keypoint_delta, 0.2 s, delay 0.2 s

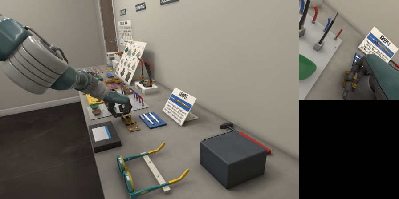R -139 368 797, 11 99 4, 92 -12 37, 0, tips 18 36 106, 19 54 108, 7 44 65, -10 41 58, -22 41 53. Base. Camera 382, -3 35 94, 100 7 0

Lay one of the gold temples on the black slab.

R496483489499500502496500508t500504498i500496498m500500500r499501499l500500500 B500500500
